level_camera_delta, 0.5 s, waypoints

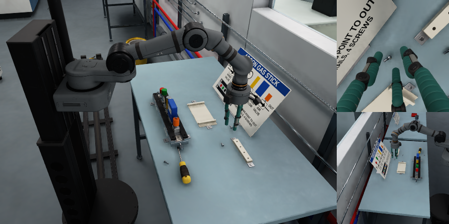R 297 808 1012, 1 100 0, 13 0 -99, 41. Base. Camera 846, 0 59 81, 100 0 0

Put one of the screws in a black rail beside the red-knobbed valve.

R500519500500503500483 B500500500
